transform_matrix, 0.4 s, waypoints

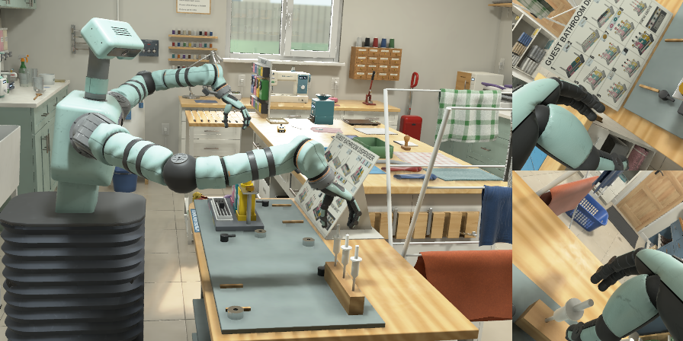R 652 -462 170, 0 0 -100, 100 0 0, 52, tips 13 7 105, 20 72 106, 6 72 106. L 497 313 276, 0 0 -100, -94 34 0, 52, tips 12 -7 104, 20 -71 105, 5 -72 105. Base. Camera 209 -1785 631, 17 96 -24, 99 -16 5
right matrix: -0.001 1.000 -0.001 0.652 1.000 0.001 0.003 -0.462 0.003 -0.001 -1.000 0.170; gripper: 0.052; thumb: 0.013 0.007 0.105; index: 0.020 0.072 0.106; middle: 0.006 0.072 0.106
left matrix: -0.342 -0.940 0.002 0.497 -0.940 0.342 0.001 0.313 -0.002 -0.002 -1.000 0.276; gripper: 0.052; thumb: 0.012 -0.007 0.104; index: 0.020 -0.071 0.105; middle: 0.005 -0.072 0.105
base: 0.000 0.000 0.000

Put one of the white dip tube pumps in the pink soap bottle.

right matrix: -0.001 1.000 -0.001 0.654 1.000 0.001 0.004 -0.462 0.004 -0.001 -1.000 0.141; gripper: 0.041; thumb: 0.013 0.012 0.105; index: 0.020 0.065 0.106; middle: 0.006 0.063 0.106
left matrix: -0.342 -0.940 0.003 0.497 -0.940 0.342 0.000 0.313 -0.001 -0.003 -1.000 0.276; thumb: 0.013 -0.007 0.104; index: 0.020 -0.072 0.105
